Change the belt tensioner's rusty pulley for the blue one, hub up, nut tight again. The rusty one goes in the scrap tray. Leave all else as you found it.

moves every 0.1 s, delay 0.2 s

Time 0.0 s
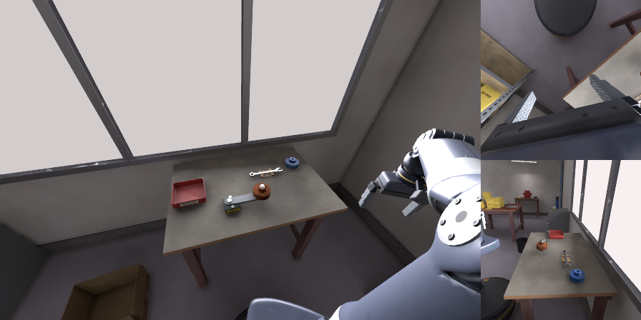C539 R615609320500600501404500526110e561531257

hold
B503499504
B512495515
B525491529
B537487543
R501501502 B546484554
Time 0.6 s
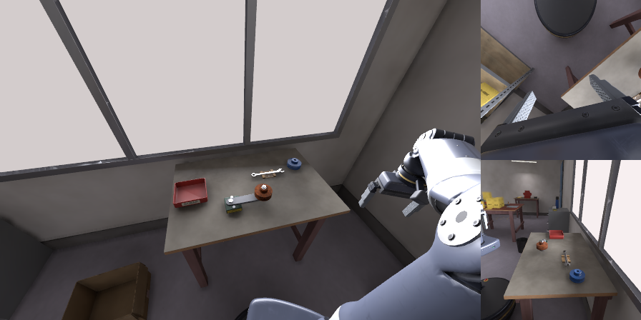C539 R615608325500600501403500524110e562531261

B552483563
B558481569
B561481572
B560481571
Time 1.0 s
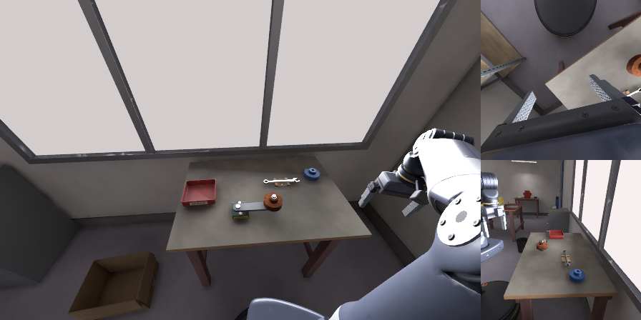C539 R611610333500600501403500522110e559533268

B557482568
B550484560
B542486551
B532489538
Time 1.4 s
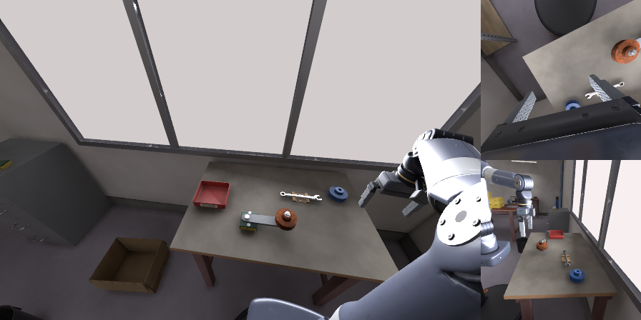C538 R612608335500600500403500523110e560530270

B520492524
B508497511
hold
hold
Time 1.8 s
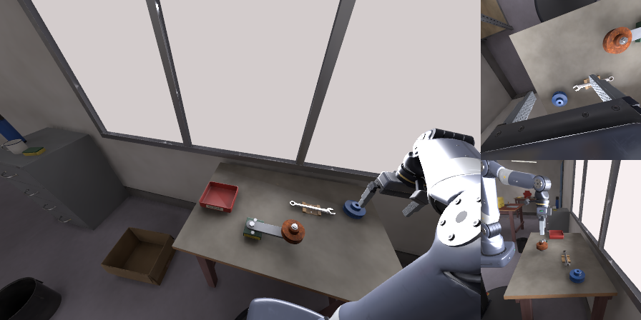C538 R611610325500600500403500526110e557532261

hold
hold
hold
hold
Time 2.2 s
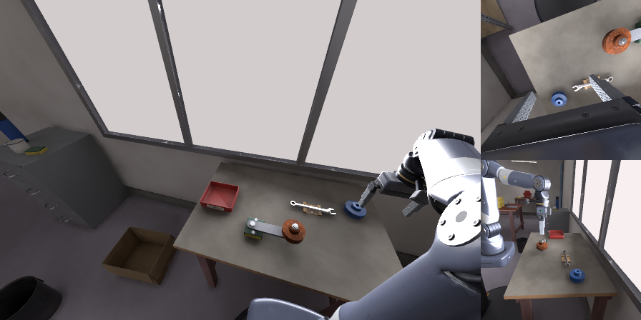C538 R612610325500600500403500526110e558532262

R497507506500494500495
R495515514500487500485
R492524522500480500500
R489530527500474500487
R487534532500470500500
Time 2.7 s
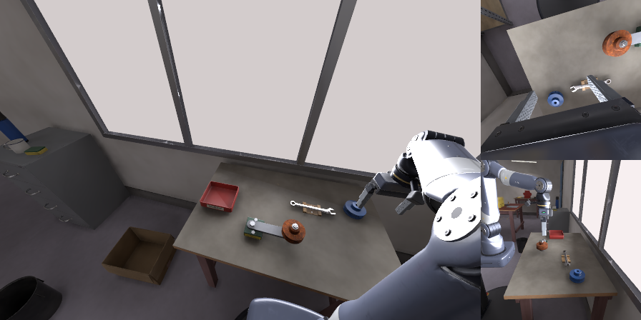C538 R610614329500600500401500513095e560533266

R487536534500469500487
R487537534500468501500
R487537534501468501487
R487536534501469500500
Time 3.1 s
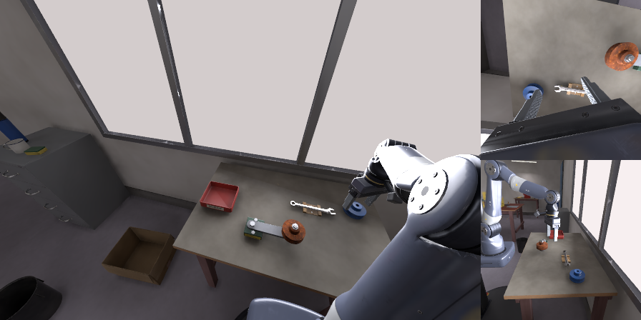C538 R604629343500600500405500469074e564538278

R486536534501468500487
R486536534501468500500
R487535533501469500489
R488533531500471500500
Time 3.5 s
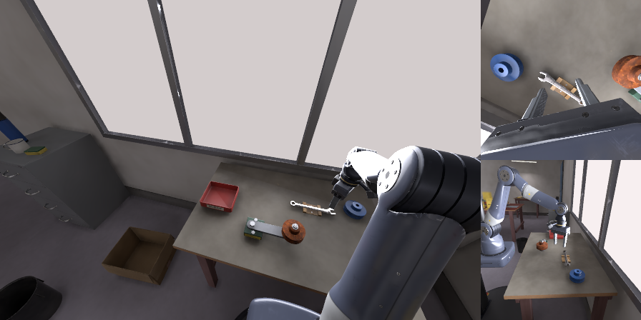C538 R598646358500600500430500428052e567546293

R489529527500475500497
R492521520501481500500
R495513512501487500500
R498506505
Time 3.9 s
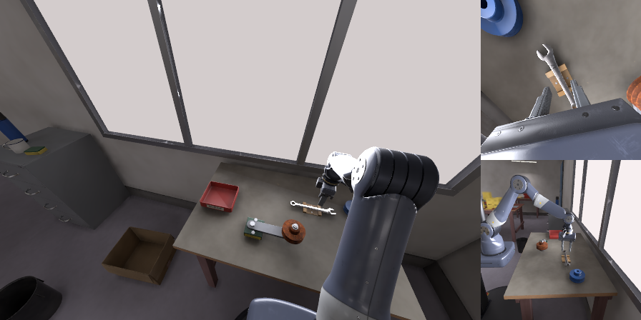C538 R593660371500600499465499406041e568555305

hold
R500499499
hold
hold
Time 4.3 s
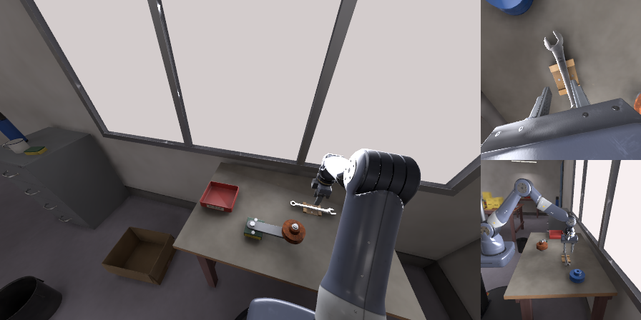C538 R592662373500600500472500404041e568556307

hold
R500499498
R500498498
hold
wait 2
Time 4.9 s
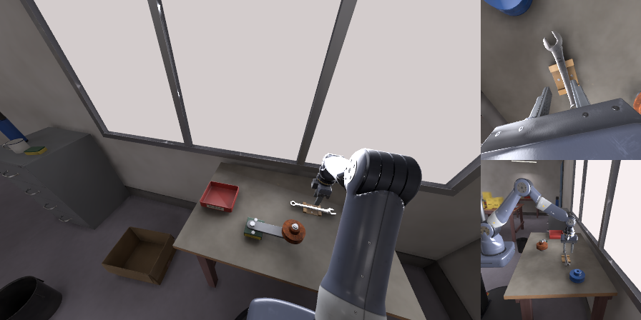C538 R592662373500600500472500404041e568556306

R499509496500499500500
R498519493
R497526493
R497528494
R499523496
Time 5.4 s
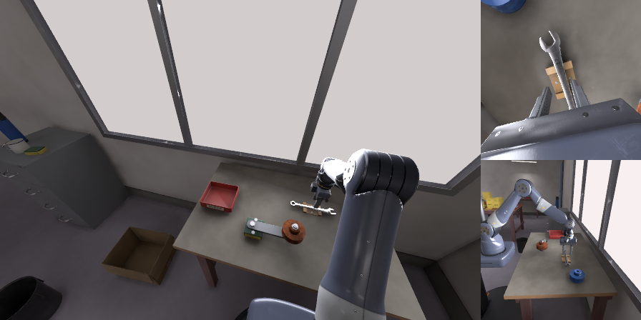C538 R592669371500600500473500404041e568558308

R500515498
R500506499
hold
hold
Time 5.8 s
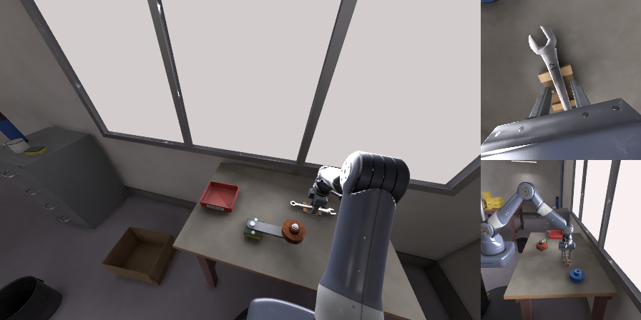C538 R591676370500600500473500404041e569561311

R500499499500500500460
hold
hold
hold
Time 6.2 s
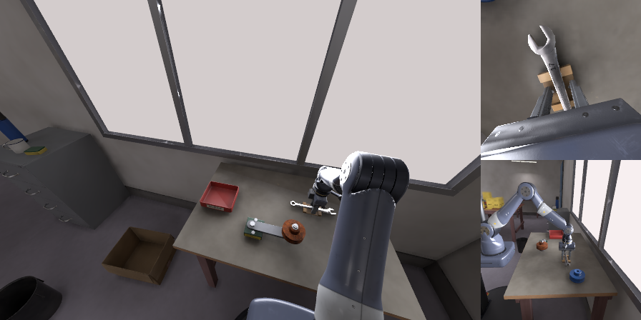C538 R591676370500600500473500404028e569561311

hold
hold
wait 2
R500489499
R497479498500501500500
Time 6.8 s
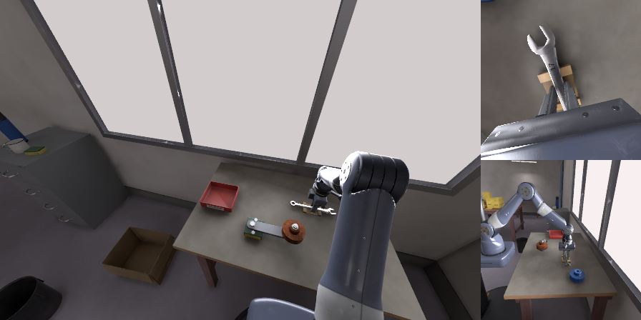C538 R591676370500600500473500404017e569561311

R486470495501506500500
R474467491500512500500
R465469488500516500500
R461473486500517500500
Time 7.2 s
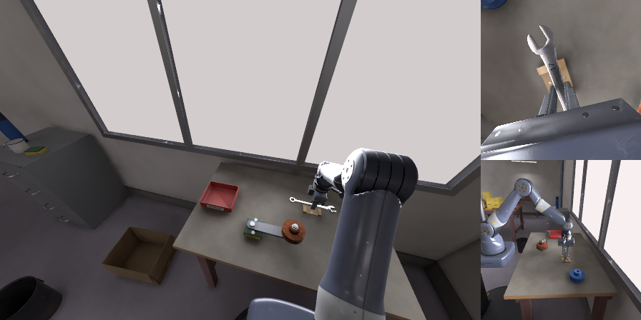C538 R585665368500600500464500407017e564554305

R459476485500518500500
R459477486500518500500
R459478487500518501500
R460478486500518501500
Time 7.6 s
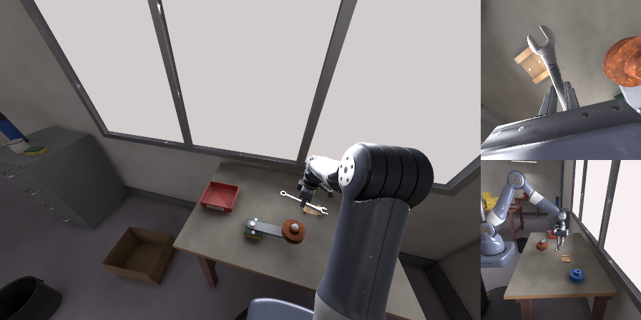C538 R568655363501600500441501420017e555545295

R461479486499518500500
R463480487499517500500
R467484489500515500500
R471489490500513501500
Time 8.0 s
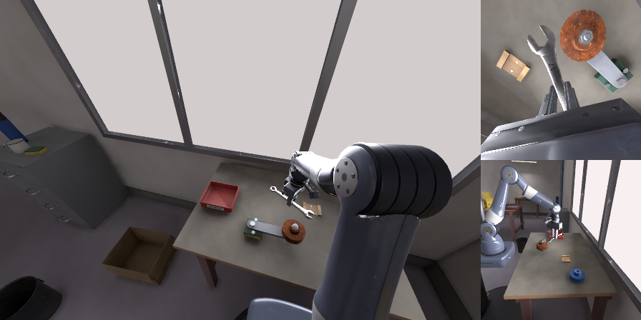C538 R551646357501600500421500438017e547540287

R479499492500510501500
R488506495500506500500
R495505498
hold
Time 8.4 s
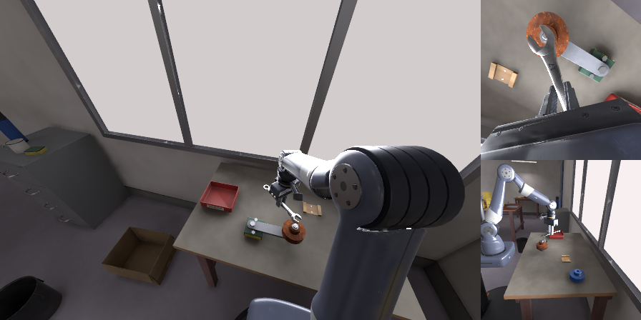C538 R541645354500600500413500451017e544538284

hold
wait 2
R498505503
R496512506
R496516505
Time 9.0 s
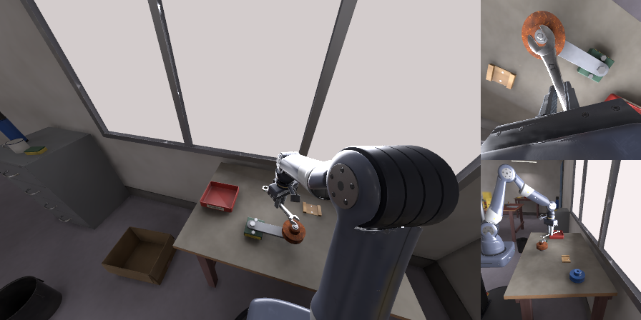C538 R541645354500600500413500451017e544539285

R499515502
R502510498
R504505495
R505501494
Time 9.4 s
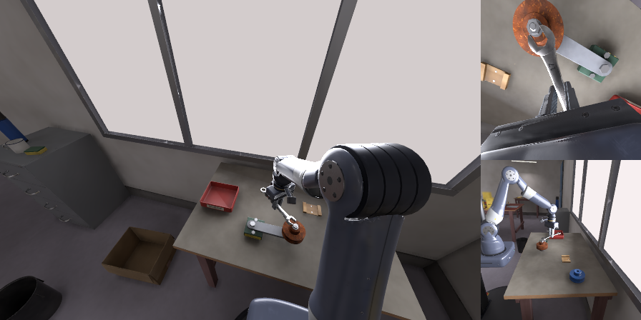C538 R539652356500600500413500451017e543541289

R506499494
R506499493
R506499493
R504499496
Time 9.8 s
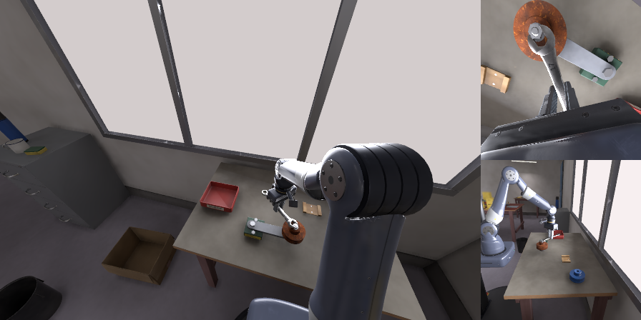C538 R541653354500600500413500451017e544540288

hold
hold
hold
R499499498500498500500
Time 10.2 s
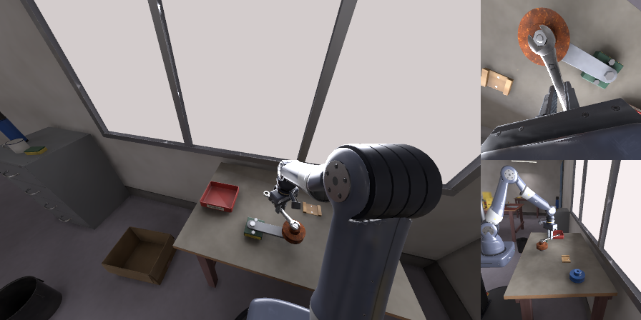C538 R543653353500600500413500451017e544540288

R498499497500496500500
R497499497500495500500
R496499496500494501500
R495499495500492501500
R494498494500491501500
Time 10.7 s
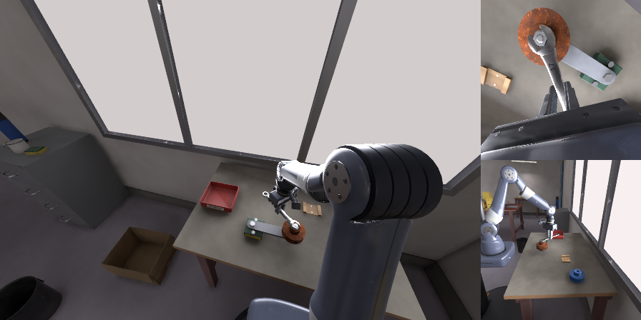C538 R542653352501600500415501447017e544540287

R494498494500490501500
R494498493500490501500
R494499493499490501500
R494499493499490500500
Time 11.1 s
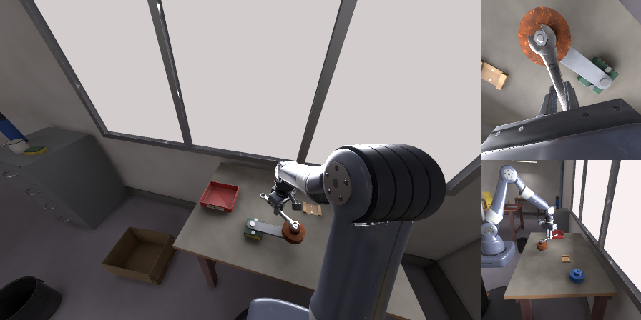C538 R540653351500600500422501438017e543539286

R494499493499490500500
R495499493499491501500
R495499493499491501500
R495499493499491500500
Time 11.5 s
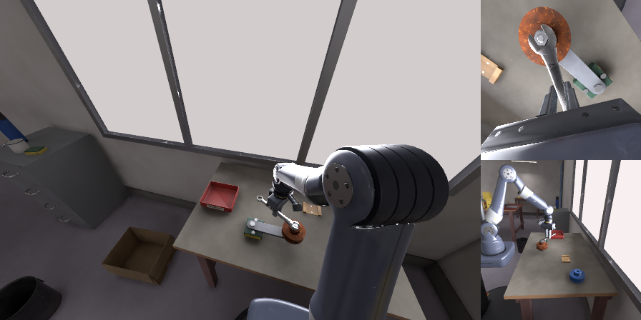C538 R538653349500600500430501429017e542539285

R495499492500491500500
R496499493500491501500
R496499493499491501500
R497499493499492500500
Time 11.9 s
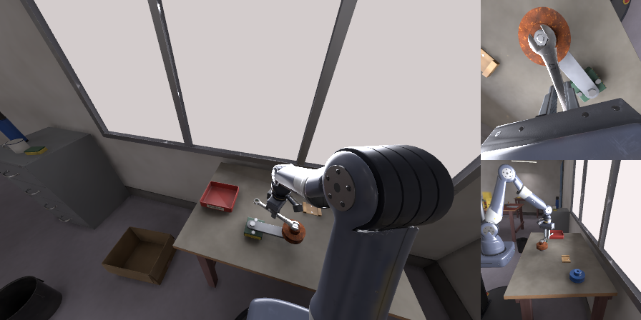C538 R536653347500600501439501421017e542538283

R497499493500492500500
R497499493500492500500
R498499493499492500500
R498499494499493500500
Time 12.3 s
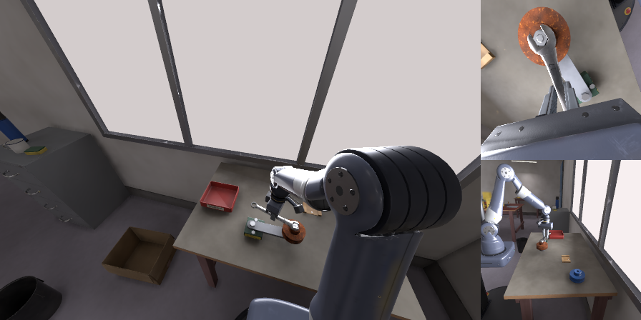C538 R535653345500600500449500414017e542537281

R498499494500493500500
R499498494500493500500
R500499496500496500500
hold
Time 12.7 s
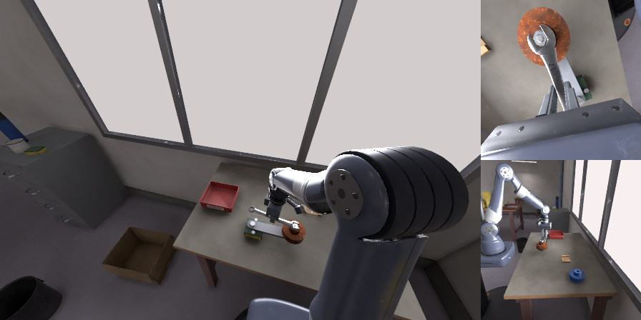C538 R534653342500600500459500409017e541537280

R501499499
hold
R500499499
R494499500
R488498501
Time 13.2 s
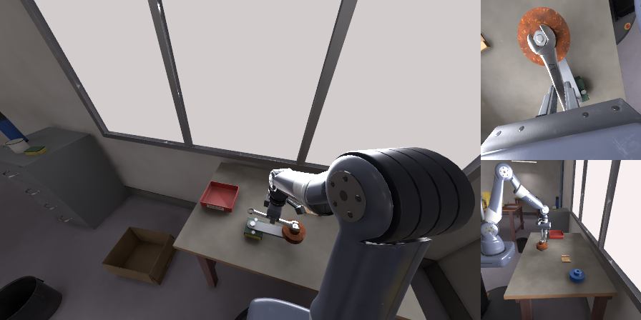C538 R534653342500600500461500408017e541537280

R488493501
R493487501
R505481504500499501500
R517480508
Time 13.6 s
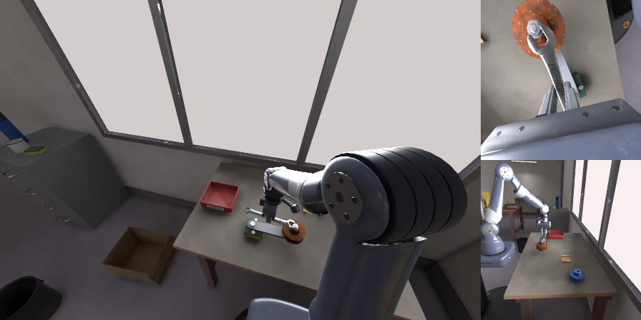C538 R529651342500600500461500408017e540536279

R529490512500499500500
R537503516500498500500
R543513518500498500500
R545516519501498500500
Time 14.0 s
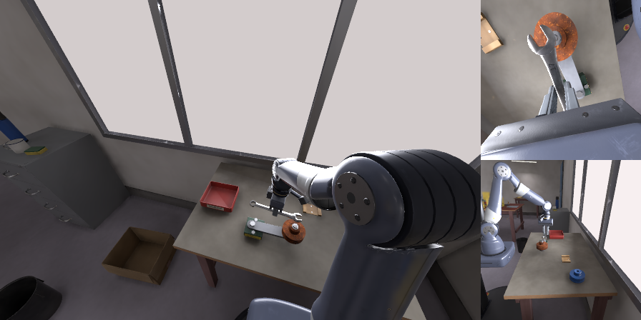C538 R540647348499600500463499407017e544537281

R545517519501498499500
R546517519500497499500
R545516519
R545516519500498500500
